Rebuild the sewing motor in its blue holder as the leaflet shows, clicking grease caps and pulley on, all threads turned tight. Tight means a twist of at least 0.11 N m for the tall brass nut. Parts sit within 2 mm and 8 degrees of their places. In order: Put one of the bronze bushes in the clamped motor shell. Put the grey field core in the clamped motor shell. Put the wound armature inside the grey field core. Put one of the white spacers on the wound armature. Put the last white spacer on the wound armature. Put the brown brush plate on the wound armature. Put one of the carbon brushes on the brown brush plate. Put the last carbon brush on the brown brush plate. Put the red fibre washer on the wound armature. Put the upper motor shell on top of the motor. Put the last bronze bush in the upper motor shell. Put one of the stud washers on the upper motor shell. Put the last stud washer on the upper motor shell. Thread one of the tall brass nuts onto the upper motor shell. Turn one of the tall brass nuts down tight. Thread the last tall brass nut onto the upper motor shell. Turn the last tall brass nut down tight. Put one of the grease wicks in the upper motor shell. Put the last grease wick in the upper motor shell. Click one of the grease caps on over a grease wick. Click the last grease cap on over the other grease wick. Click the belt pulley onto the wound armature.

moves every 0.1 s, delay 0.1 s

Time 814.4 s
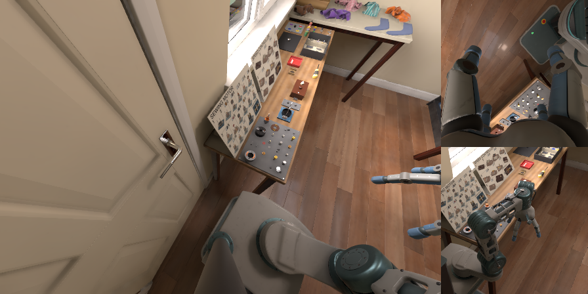C562 R625600269500600500416500554160t500407658i593500658m500593658r407500658e578543219 E534562

hold
E490496
E465488
E432477
E405467
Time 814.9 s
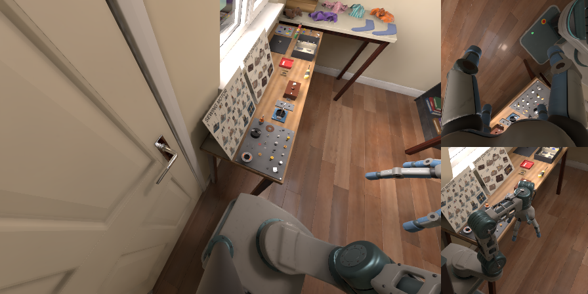C560 R622600279500600500412500547160t500407658i593500658m500593658r407500658e579544225 E529560

E394463
E403466
E431476
hold
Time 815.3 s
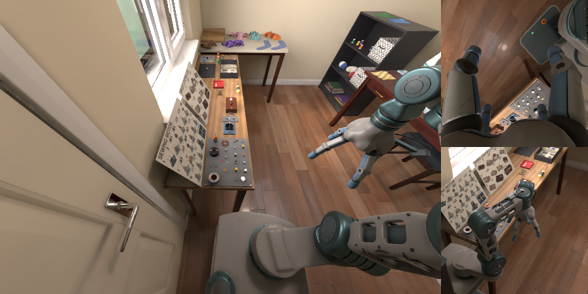C551 R593602325500600500400500507160t500407658i593500658m500593658r407500658e576546258 E504552

hold
hold
hold
hold
hold
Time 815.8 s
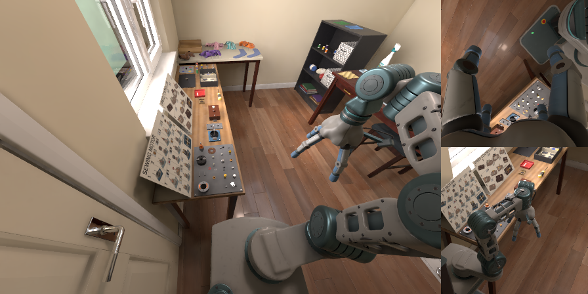C550 R585603332500600500400500498160t500407658i593500658m500593658r407500658e574547265 E499550

hold
B500500497
B498500490
B497500479
B496500468
R501500500 B494500459
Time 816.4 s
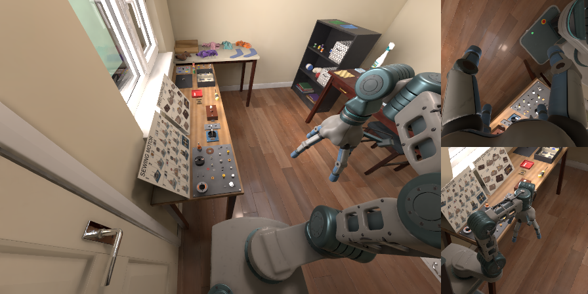C550 R585603332500600500400500498160t500407658i593500658m500593658r407500658e574547265 E499550

B492500451
B491500443
B491501436
B490501431
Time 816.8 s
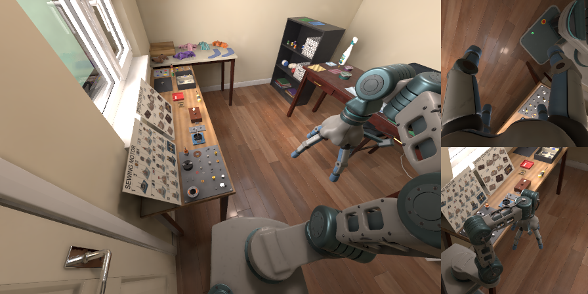C550 R585603332500600500400500498160t500407658i593500658m500593658r407500658e574547265 E499550

B489501427
R500500499 B488501424
B488501421
B488501421
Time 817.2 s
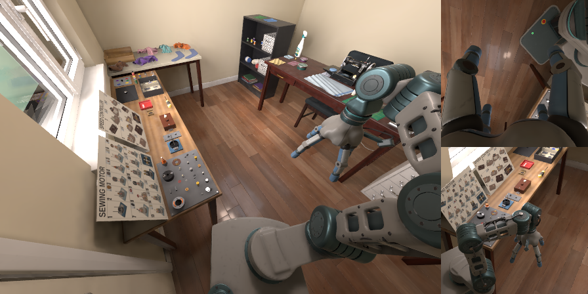C550 R585603332500600500400500498160t500407658i593500658m500593658r407500658e574547263 E499550

B489501422
B489501425
B489501428
B490501433
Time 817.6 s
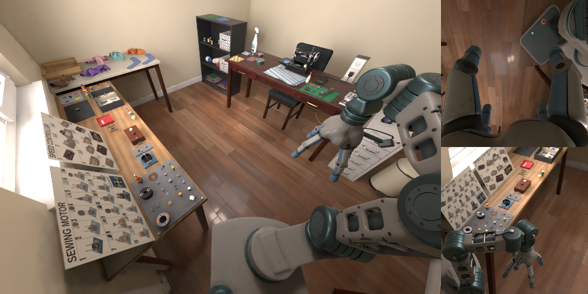C550 R585603332500600500400500498160t500407658i593500658m500593658r407500658e574547264 E499550

B491501439
B492501447
B493501455
B494500464
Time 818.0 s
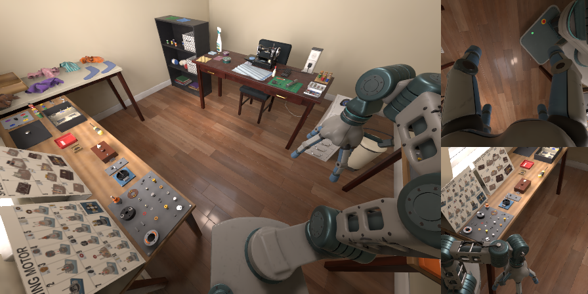C550 R585603332500600500400500498160t500407658i593500658m500593658r407500658e574547264 E499550

B496500473
B498500483
R499500501 B499500492
B503500500
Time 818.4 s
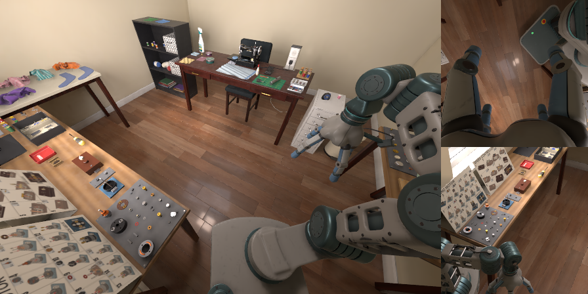C550 R585603332500600500400500498160t500407658i593500658m500593658r407500658e574547265 E499550

B509500504
B516500506
B523500508
B530501509
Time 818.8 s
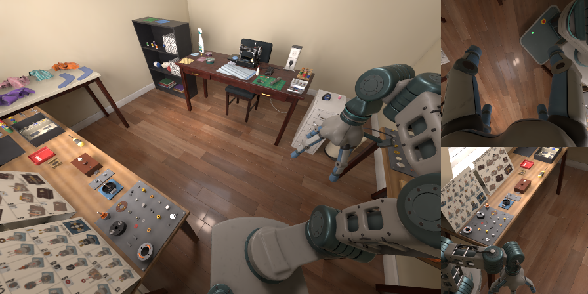C550 R585603332500600500400500498160t500407658i593500658m500593658r407500658e573547266 E499550

B536501511
B542501512
B548501514
B553501516
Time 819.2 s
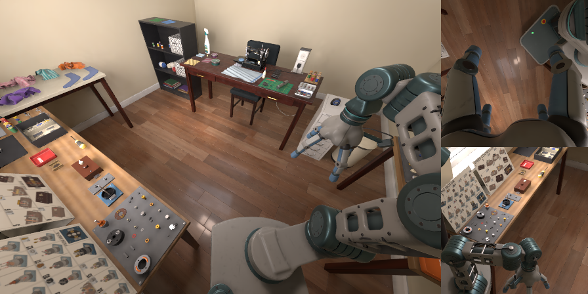C550 R585603332500600500400500498160t500407658i593500658m500593658r407500658e573547268 E499550

B557501518
B561501520
R499500501 B565501521
B567501522
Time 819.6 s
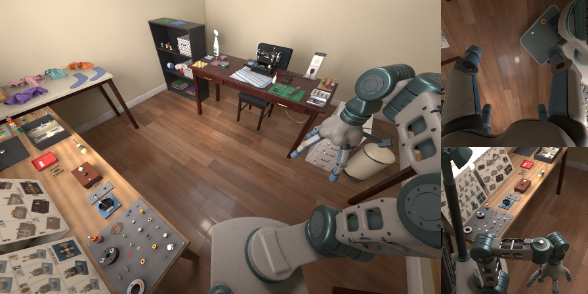C550 R585603332500600500400500498160t500407658i593500658m500593658r407500658e573547265 E499550

B569502523
B571502524
B571502522
B571501522
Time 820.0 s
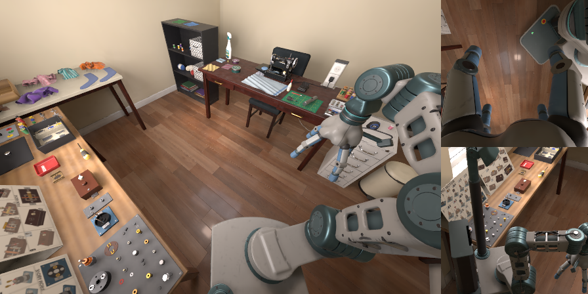C550 R585603332500600500400500498160t500407658i593500658m500593658r407500658e573547269 E499550

B570502522
B568502523
B566502522
B564501519
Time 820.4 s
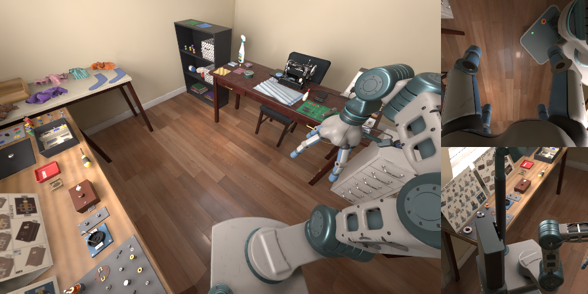C550 R584603332500600500400500498160t500407658i593500658m500593658r407500658e573547269 E499550

B560501518
B555501518
B551501518
R500499499 B546501515
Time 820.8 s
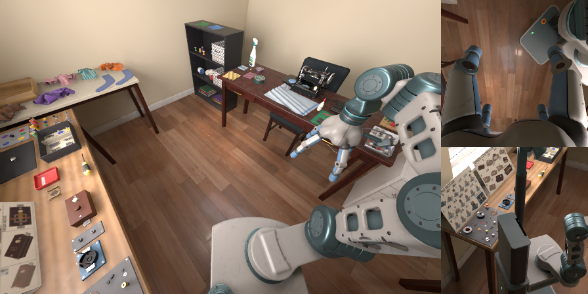C550 R584603332500600500400500498160t500407658i593500658m500593658r407500658e573547265 E499550

B540501513
B534501510
B528500508
B521500505
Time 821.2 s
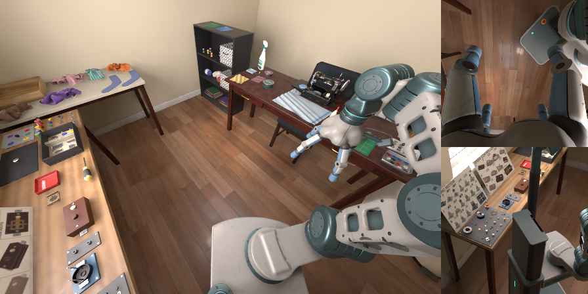C550 R585603332500600500400500498160t500407658i593500658m500593658r407500658e574547265 E499550

B514500504
B507500504
B502500504
B500500508
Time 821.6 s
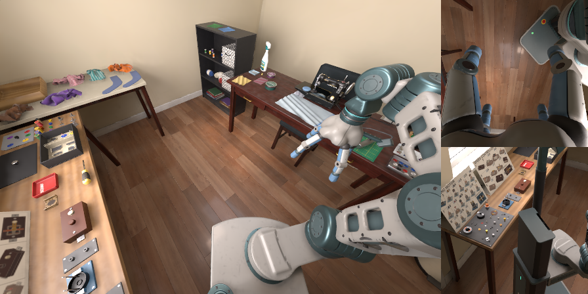C550 R585603332500600500400500498160t500407658i593500658m500593658r407500658e574547264 E499550

B500500515
B501500521
B502500526
B503500531
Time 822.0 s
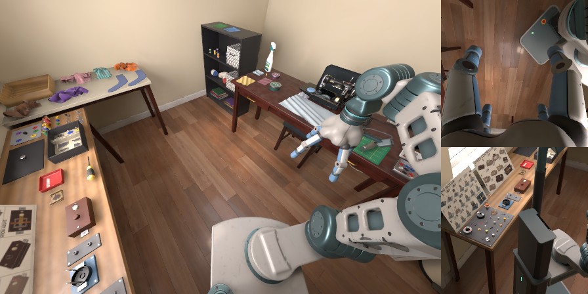C550 R585603332500600500400500498160t500407658i593500658m500593658r407500658e574547265 E499550

B504500537
B504500542
B504500547
B505500552
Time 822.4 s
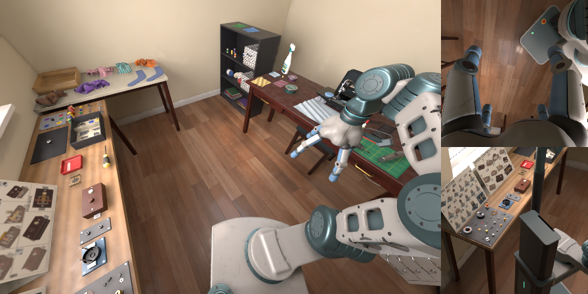C550 R585603332500600500400500498160t500407658i593500658m500593658r407500658e574547265 E499550

R499500501 B506501557
B506501561
B506501564
B506501568
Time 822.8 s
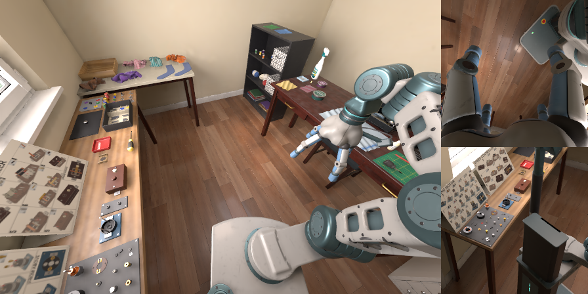C550 R584603333500600500400500498160t500407658i593500658m500593658r407500658e574547265 E499550

B507501572
B507501575
B507501577
B507501579
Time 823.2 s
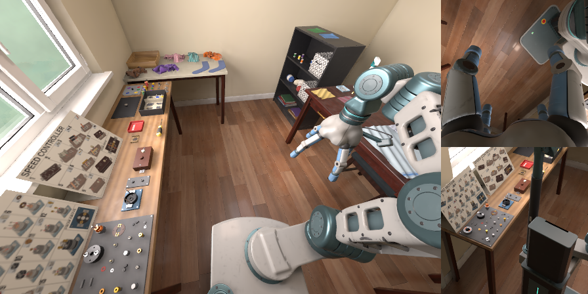C550 R584603333500600500400500498160t500407658i593500658m500593658r407500658e573547266 E499550

B508501581
B508501582
B508501583
B507501583
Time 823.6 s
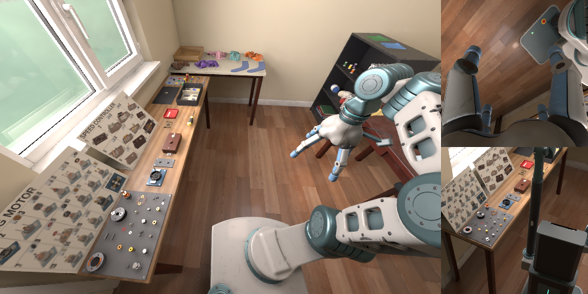C550 R584603333500600500400500498160t500407658i593500658m500593658r407500658e574547265 E499550

B507501583
B508501583
B508501582
B507501580
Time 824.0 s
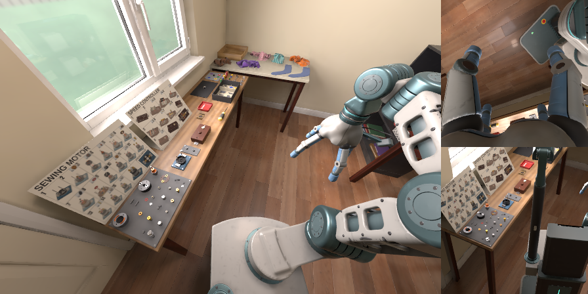C550 R584603333500600500400500498160t500407658i593500658m500593658r407500658e574547265 E499550

B507501579
B507501577
B507501574
B506501570
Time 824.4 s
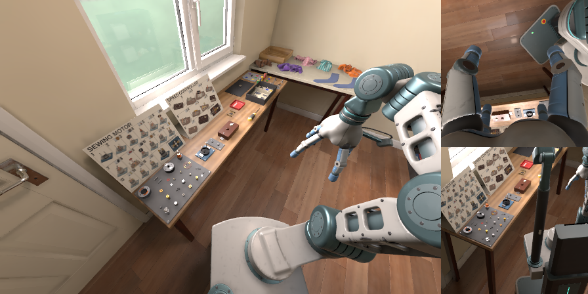C550 R584603333500600500400500498160t500407658i593500658m500593658r407500658e573547266 E499550

B506501566
B506501563
B505501559
B505501554
